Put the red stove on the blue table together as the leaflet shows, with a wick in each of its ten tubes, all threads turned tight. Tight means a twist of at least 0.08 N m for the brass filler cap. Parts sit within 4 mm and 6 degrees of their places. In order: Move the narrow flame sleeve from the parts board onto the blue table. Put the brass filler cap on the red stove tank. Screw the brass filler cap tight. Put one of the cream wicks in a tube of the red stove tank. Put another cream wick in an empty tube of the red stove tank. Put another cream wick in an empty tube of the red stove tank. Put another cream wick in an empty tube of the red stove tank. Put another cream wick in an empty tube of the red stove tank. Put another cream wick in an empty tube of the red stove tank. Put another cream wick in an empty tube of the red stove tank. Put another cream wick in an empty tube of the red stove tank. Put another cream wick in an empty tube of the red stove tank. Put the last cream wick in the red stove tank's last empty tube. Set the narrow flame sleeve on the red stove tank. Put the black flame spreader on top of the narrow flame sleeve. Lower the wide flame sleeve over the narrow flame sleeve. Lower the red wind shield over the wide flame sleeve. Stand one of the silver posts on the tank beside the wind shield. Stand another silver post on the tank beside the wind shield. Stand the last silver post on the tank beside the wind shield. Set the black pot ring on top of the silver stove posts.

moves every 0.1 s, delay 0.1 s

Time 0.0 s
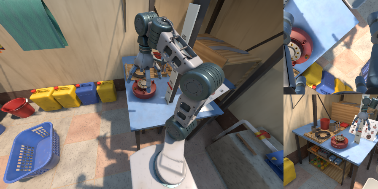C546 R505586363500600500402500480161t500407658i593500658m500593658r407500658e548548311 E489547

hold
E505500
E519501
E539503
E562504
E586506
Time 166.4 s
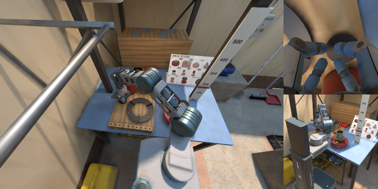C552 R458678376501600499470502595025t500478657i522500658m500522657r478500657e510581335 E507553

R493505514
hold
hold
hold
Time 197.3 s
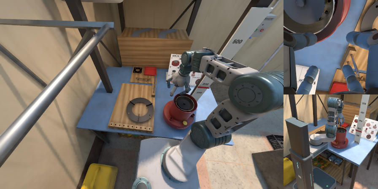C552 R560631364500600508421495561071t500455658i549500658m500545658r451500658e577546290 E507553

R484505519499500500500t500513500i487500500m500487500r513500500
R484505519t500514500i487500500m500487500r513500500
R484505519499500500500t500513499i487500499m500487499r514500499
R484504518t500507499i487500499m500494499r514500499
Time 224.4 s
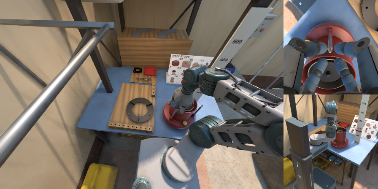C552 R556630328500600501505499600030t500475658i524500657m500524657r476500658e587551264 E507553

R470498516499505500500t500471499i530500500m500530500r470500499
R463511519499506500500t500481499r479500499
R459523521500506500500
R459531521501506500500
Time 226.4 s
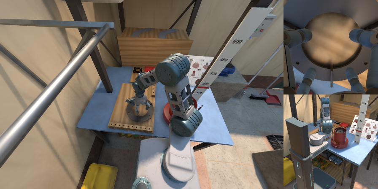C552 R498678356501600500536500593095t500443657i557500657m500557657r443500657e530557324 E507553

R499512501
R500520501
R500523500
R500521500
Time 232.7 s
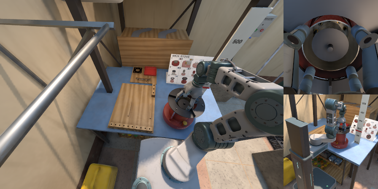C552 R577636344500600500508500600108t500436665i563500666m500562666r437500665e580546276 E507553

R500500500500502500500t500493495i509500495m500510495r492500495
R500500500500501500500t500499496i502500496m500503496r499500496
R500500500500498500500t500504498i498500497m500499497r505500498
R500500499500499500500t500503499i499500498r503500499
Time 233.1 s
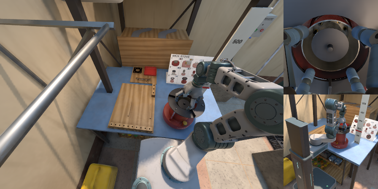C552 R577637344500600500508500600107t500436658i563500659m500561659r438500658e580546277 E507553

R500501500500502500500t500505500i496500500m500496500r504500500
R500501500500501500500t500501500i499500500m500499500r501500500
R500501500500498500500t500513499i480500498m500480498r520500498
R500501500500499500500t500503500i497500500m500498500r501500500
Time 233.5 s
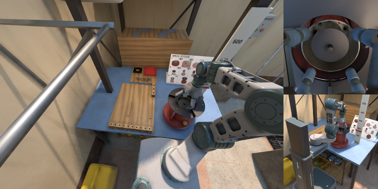C552 R577637344500600500508500600100t500440657i560500658m500559658r442500658e580546277 E507553

R500501500500502500500t500513498i482500497m500483497r516500497
R500500500500501500500t500496500i506500500m500507500r492500500
R500500500500498500500
R500500500500499500500t500493501i510500501m500510501r490500501
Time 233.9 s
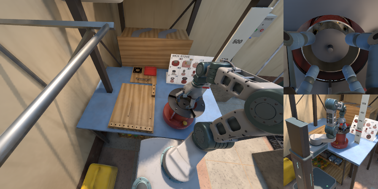C552 R577637344500600500508500600078t500450656i547500656m500547656r453500656e580546277 E507553

R500500500500502500500
hold
hold
hold
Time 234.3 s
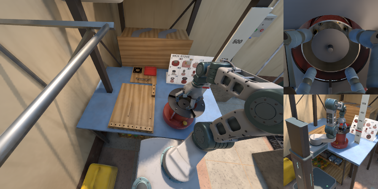C552 R577637344500600500508500600095t500443657i557500657m500556657r444500657e580546277 E507553

R500494500
R499487500
R499476500
R496466501500499500500
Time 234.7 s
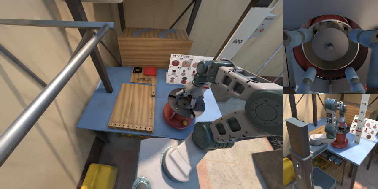C552 R577635344500600500508500600095t500443657i557500657m500556657r443500657e580546276 E507553

R486461501500496500500
R474461502500492500500
R459469504500487500500
R448478505499483499500
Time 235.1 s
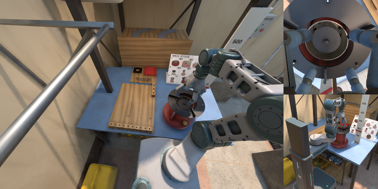C552 R571619344499600501502499600095t500443657i557500657m500557657r443500657e580547273 E507553

R442486505499481499500
R441492505499481500500
R449495504500484501500
R459496503500487501500
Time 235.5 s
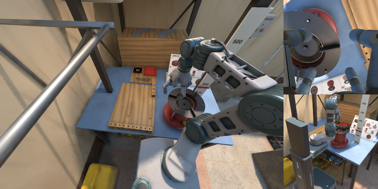C552 R548612346501600500477500597095t500443657i557500657m500557657r443500657e577547280 E507553

R472497502500491500500
R483498501500494500500
R492499501
hold
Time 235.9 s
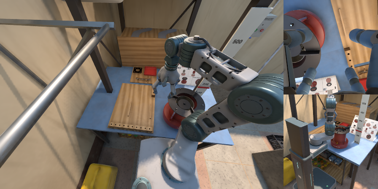C552 R535611347501600500463500593095t500443657i557500657m500557657r443500657e573547285 E507553

hold
hold
hold
hold
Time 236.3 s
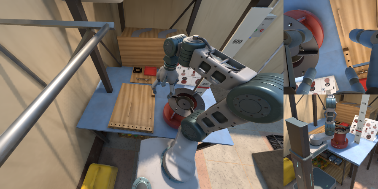C552 R535611347500600500462500593095t500443657i557500657m500557657r443500657e573547286 E507553

hold
hold
hold
hold
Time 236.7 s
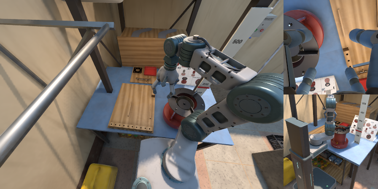C552 R535611347500600500462500593095t500443657i557500657m500557657r443500657e573547286 E507553

hold
hold
hold
hold
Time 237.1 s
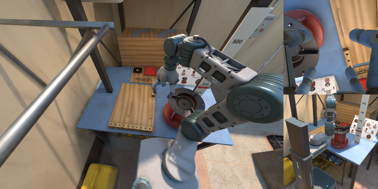C552 R535611347500600500462500593095t500443657i557500657m500557657r443500657e573547286 E507553

done
